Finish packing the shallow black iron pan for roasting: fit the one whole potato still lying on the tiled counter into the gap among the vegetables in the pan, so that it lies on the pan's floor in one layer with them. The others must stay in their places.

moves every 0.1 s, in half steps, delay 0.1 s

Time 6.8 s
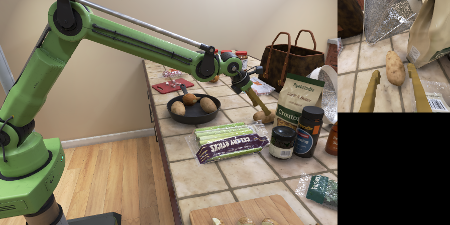C527 R594613455559580511518500402076e419508436

R515534503
R509518502
R504510501
R500504500
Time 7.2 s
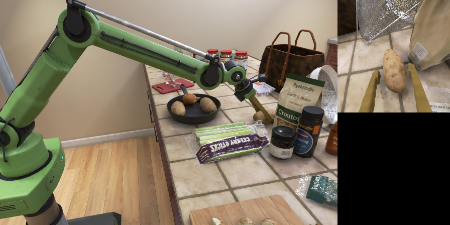C527 R597620455559580511518500402076e425513436

hold
R498496500500500500460
R498496500500500500460
R498496500500500500460
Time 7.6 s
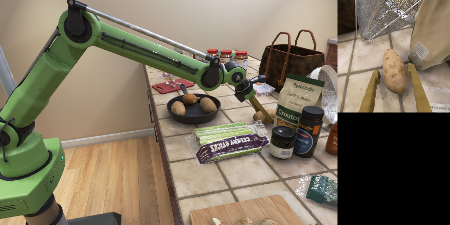C527 R597620455559580511518500402076e425513436

hold
R500498498500500500460
R500498498500500500460
R500498498500500500490
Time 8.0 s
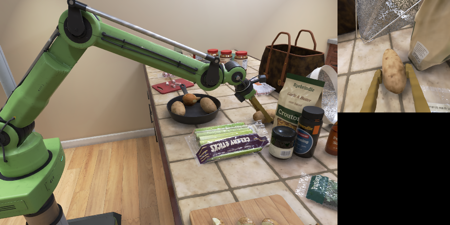C527 R597620455559580511518500402062e425513436

R500498500500500500490
R498498500500502500490
hold
R498498500500500500500
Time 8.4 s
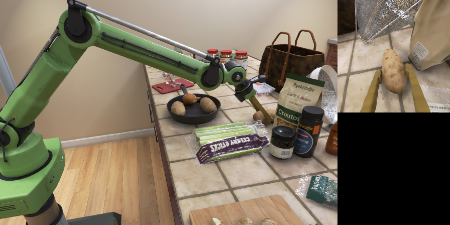C527 R597620455559580510517500401062e425513436

hold
hold
hold
hold
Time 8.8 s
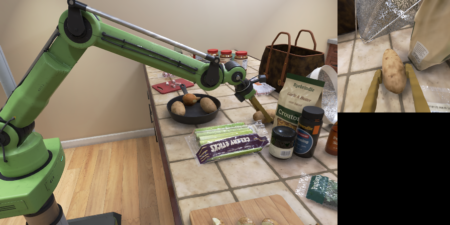C527 R597620455559580510517500401062e425513436

R496480499
R490460500500498500500
R480436501500490500500
R470424503500480500500
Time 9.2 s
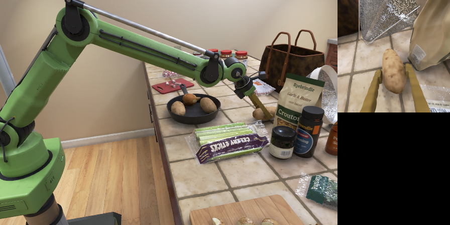C527 R596615456558580511519500402062e424512436

R460428504500470500500
R454440507500464500500
R451454512502462500500
R446460513502462500500
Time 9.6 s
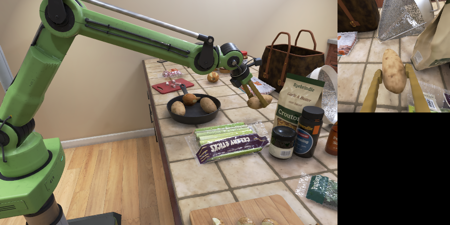C527 R588602457554581523540500408062e416504433

R439468513500462500500
R438474515500462500500
R436478517500462500500
R434480516500462500500
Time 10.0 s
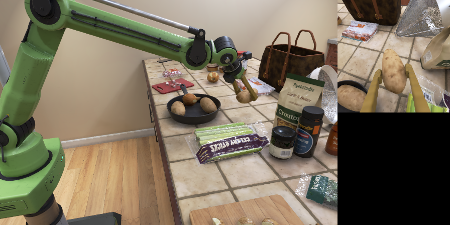C527 R575596460546580537564499423062e408498431

R434484516502460501500
R434488516502460501500
R434490516500462502500
R432490516500462500500
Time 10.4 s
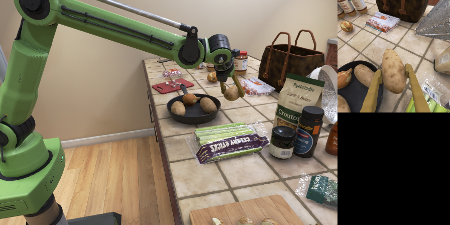C527 R562594464534580549583500444062e403495429

R432494516500460500500
R432496516500460502500
R432500518500462502500
R432502516500462502500
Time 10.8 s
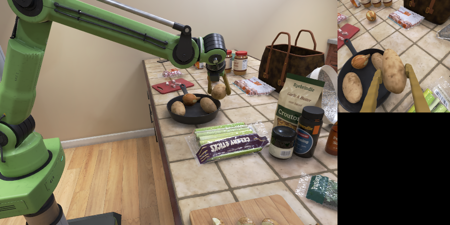C527 R548593467519580557595499469062e399492428

R432506516500462502500
R434510516499462502500
R436516516498462500500
R437522513500464500500
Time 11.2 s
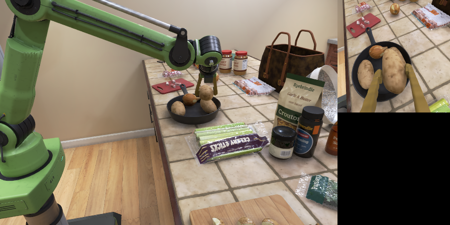C527 R534595471503581559600500496062e397491429

R449526510500476502500
R465526507500488502500
R480516503
hold
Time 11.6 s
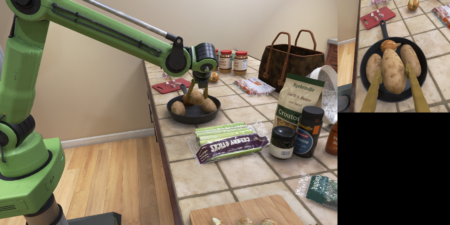C527 R525601473494580559599499511062e397491430

hold
hold
R496504501
R494514501
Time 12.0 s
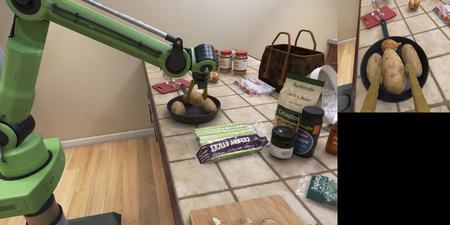C527 R524601473494580559599500511062e397491430

R496530501500498502500
R498542499
R498550499
R496548499
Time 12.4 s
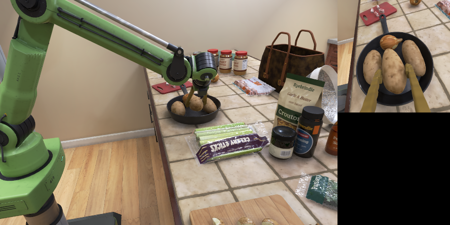C527 R524610473492580559599501512062e400493430

R498538499
R500526500
R498516499
R498508499
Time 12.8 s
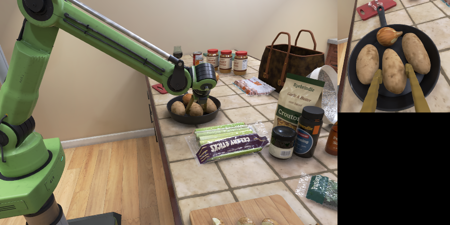C527 R524618473492580559599501512062e405496430

hold
hold
R498498500498500500510
R498498500498500499507
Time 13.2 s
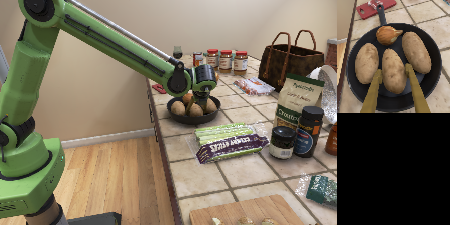C527 R524619473492580559599501512062e405496430

hold
R498498500500500500500
hold
hold
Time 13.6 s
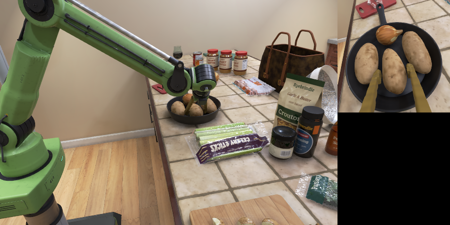C527 R524619473492581559599501512069e405496430

R498492499
R498484499
R498470499
R499454496
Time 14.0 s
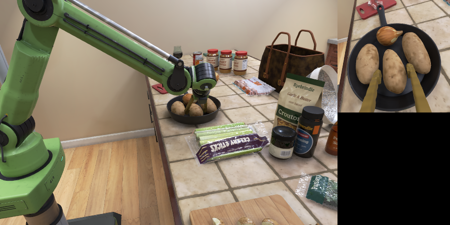C527 R524617473492581559599501512069e404495430

R500438490
R500426482
R500420473502500500508
R500422467
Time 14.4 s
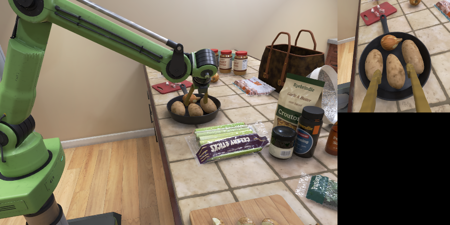C527 R524603470492581558599501512069e399492429

R502428465500500500526
R502440467
R502456473500500500516
R499470480
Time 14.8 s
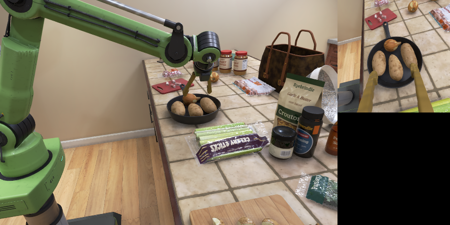C527 R525590463492581558599501512093e394489427

R500482490
R499490496
R498496499
hold
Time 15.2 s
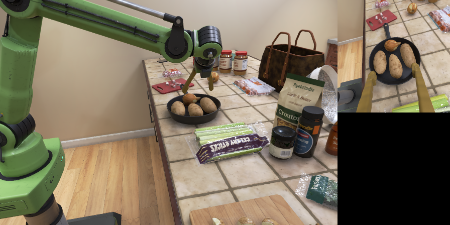C527 R525587461492581558599501512096e393489426

hold
hold
hold
hold
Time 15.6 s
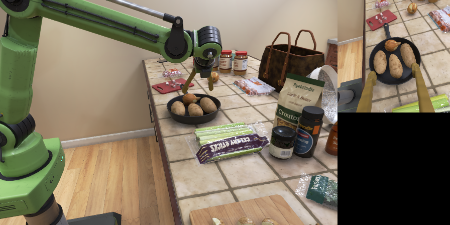C527 R525587461492581558599501512096e393489426

hold
hold
hold
hold
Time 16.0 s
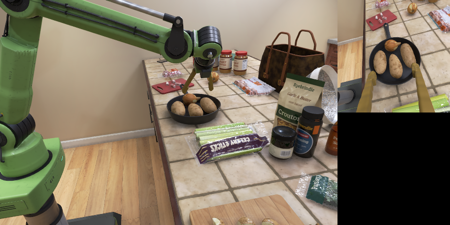C527 R525587461492581558599501512096e393489426

hold
hold
hold
hold
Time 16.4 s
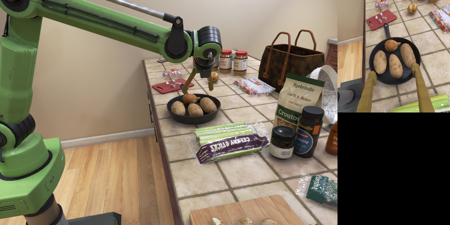C527 R525587461492581558599501512096e393489426

hold
hold
hold
hold
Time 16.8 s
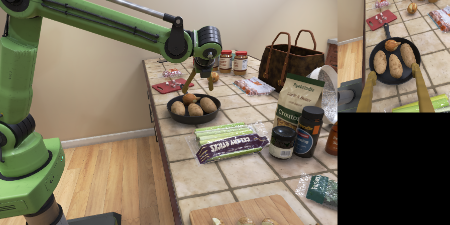C527 R525587461492581558599501512096e393489426

done
